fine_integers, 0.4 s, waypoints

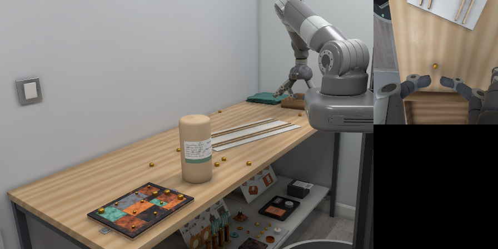R 138 -664 92, 0 1 -100, 89 -45 -1, 18, tips 0 -22 158, 30 125 156, 0 19 160, -30 125 157. Base. Camera 268 1203 510, 24 -93 -28, -97 -23 -5
13751,-66450,9184,-26720,-16388,-29,1843,0,-2227,15835,3034,12516,15636,0,1946,16027,-3034,12472,15675,0,0,0

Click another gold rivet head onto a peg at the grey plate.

13729,-66510,1946,-26763,-16427,3,1812,0,-2215,15839,3034,12521,15630,0,1933,16035,-3034,12504,15642,0,0,-2
